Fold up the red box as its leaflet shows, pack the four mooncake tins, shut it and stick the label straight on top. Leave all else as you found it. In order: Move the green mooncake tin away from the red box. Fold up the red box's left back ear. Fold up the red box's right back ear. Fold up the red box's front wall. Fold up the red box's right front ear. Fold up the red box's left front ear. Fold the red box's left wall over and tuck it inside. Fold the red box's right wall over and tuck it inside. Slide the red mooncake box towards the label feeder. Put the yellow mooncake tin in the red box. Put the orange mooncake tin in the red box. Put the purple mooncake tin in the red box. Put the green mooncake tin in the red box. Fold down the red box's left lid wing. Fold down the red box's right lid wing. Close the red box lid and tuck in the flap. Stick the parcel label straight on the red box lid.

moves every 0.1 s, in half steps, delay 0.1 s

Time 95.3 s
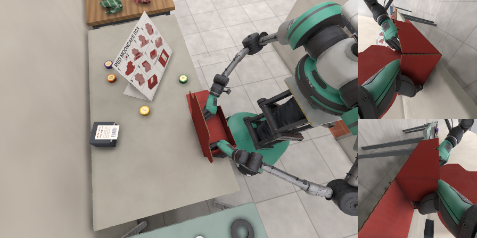C566 R524708350432571481520493402000t517544621i521556624m504556624r488554622l472556610e601675447 L538709298439578485523499403004t514467624i521449625m505448625r488448622l472448609e646668247

R501508506 L503504497498502496500
R509506508504502495500 L510500500500500497500
R520506511 L520500504
R527506511t501520491m500495498 L526502506
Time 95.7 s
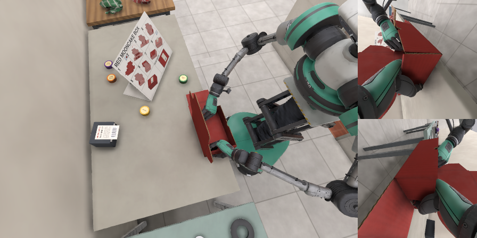C566 R524708350433572482520494402000t518544621i521557624m504556624r488554622l472556610e601675448 L539709298441579485523498403004t515467624i521448625m505448625r488448622l472448609e646667247

R528506510 L526502503
R518506507 L514502501
R506508505t501520490i498485494m500494497l501499500 L506504499
R500514503 L501512498
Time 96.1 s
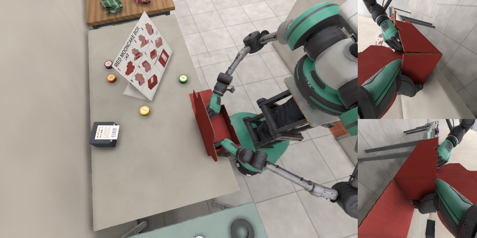C566 R529707351433572482520494402000t518545621i522557624m504556624r488554622l472556610e604675451 L544709299440579484523498403004t515467624i521448625m505447625r488448622l473448609e649666245

R500520503 L501522498
Ri500484494m501493497l500497499 L501528498
L501536498
L501536498500502497500
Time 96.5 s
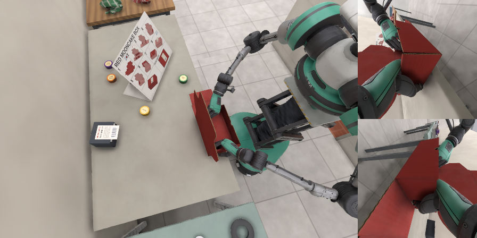C566 R530708351433572482520494402000t517545621i519557624m504556624r488555622l472555610e604675451 L544709299440578485523499403004t515467624i520448625m505448625r488448622l472448609e650666245

Lr500502499l501502499
L501536496
hold
Rt502521489l500499500
R496506499500500500500
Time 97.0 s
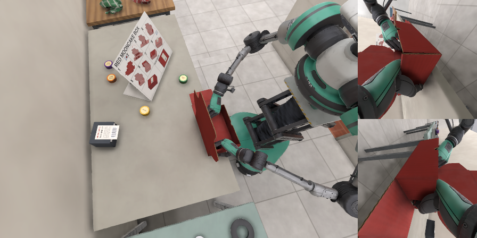C566 R530708351433572482520494402000t517544621i520556625m504556624r488554622l472555610e604675450 L544710300440579485522499403004t514467624i520448625m505448625r488448621l472449609e649666245

hold
R496506499
hold
R497506497
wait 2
R496506499
Rt500516493i500489496m500496498r500497499l500500499
Rt500505498i500497499m500499499r500499500l500500499
Rt500499500i500501500m500501500r500501500l500501500
R496506499t500499500i500501500m500501500r500502500l500501501
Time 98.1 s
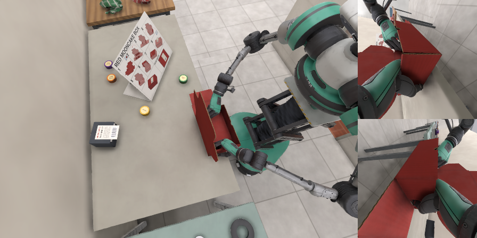C566 R530708351433572482520494402000t518543622i521556625m504556624r487554622l472555609e604675450 L544710300440579485522499403004t514467624i520448625m505448625r488448621l472449609e649666245

Rt500499500i500502500m500502500r500502500l500502501
Rt500498500i500503500m500503500r500503500l500503500
Rt499494500i500506500m500505500r500506500l501506499
Rt498490502i500507501r500507499
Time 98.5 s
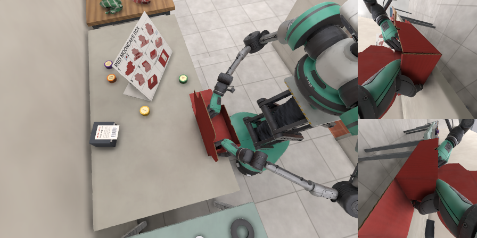C566 R530708351433572482520494402003t518541622i521559625m504559624r487557622l472558610e604675451 L544710300440579485522499403004t514467624i520448625m505448625r488448621l472449609e649666245

Ri500507501m500503501l500507500
Ri500505501m500502501
R503500500501500498500t499495501i500507500m500505501r500504500l500507500
R526478509503500497500t499490500i500512499m500510500r500509500l500510500
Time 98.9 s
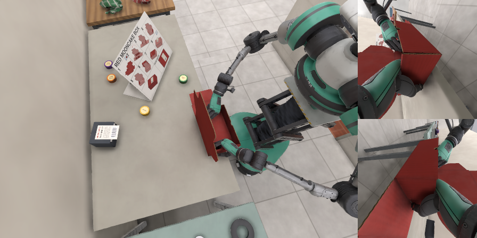C566 R530708351433572482520494402018t516531624i521566625m504563625r487564621l473565609e604675450 L544710300440579485522499403004t514467624i520448625m505448625r488448621l472449609e649666245

R550454518501500496500t499485500i500514499m500514500r500514500l500513500
R558440524499500494500t500483500i500513500m500516500r500516500l500513500
R549438525495498491500t500488500i500507501m500511500
R528448526488496480500l500507500
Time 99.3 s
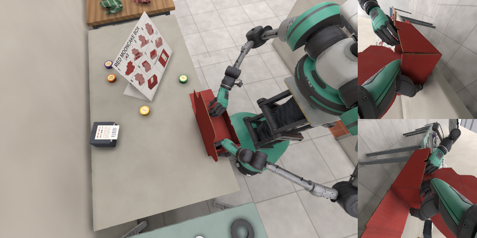C566 R540698355435574482520494402050t515515624i521581625m504579625r487579621l473580610e607671457 L544710300440578485522499403004t514467624i520448625m505448625r488448621l472449609e649666245

R510460529481494472500
R499466533478492467500
R498470534477492465500e504462529
R497474536478492467500e509476520
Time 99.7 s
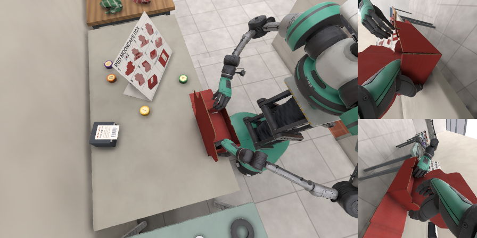C566 R544689361450581469522477405056t515511624i521583626m504582625r487583621l473585610e607662466 L544710300440579485522499403004t514467624i520448625m505448625r488448621l472449609e649666245

R500482538478492467500
R502492545474496471500
R504504555469502475500
R507518565468508479500
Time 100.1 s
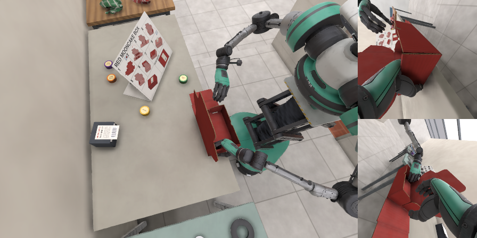C566 R545685369469583453519457412056t515511624i521583626m504582625r487583621l473585610e611658470 L544710300440579485522499403004t514467624i520448625m505448625r488448621l472449609e649666245

R508530573467512481500
R508538576465514482500
R508542576465516482500
R511544576467516483500
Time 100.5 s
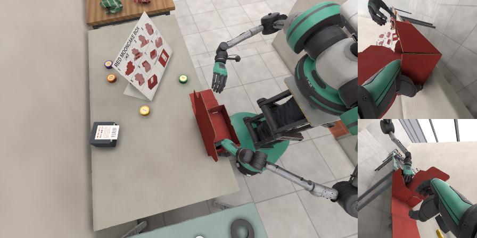C566 R547689384474573436506436424056t515511624i521583626m504582625r487583621l473585610e626662472 L544710300440579485522499403004t514467624i520448625m505448625r488448621l472449609e649666245

R512544574467514483500
R512542571467514483500e550532474
R508544566467514483500e540538463
R507558552469510485500e528550450
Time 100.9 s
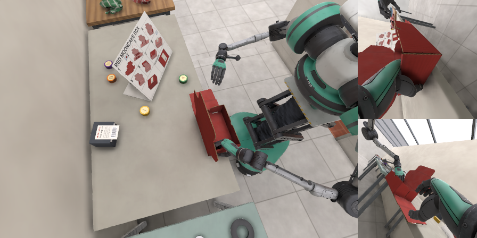C566 R550696399474559424491420441056t515511624i521583626m504582625r487583621l473585610e639670466 L544710300440579485522499403004t514467624i520449625m505448625r488448621l472449609e649666245

R505570535471508492500e510560434
R500584513474504497500e490560430
R497592497477500502500
R497598487481498505500
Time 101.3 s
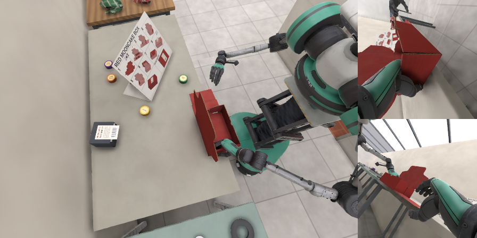C566 R551709405472543414486410459056t515511624i521583626m504582625r487583621l473585610e642681455 L544710300440578485522499403004t514467624i520449625m505448625r488448621l472449609e649666245

R494590482483500505500
R485566467487500503500
R475540454
R468512448
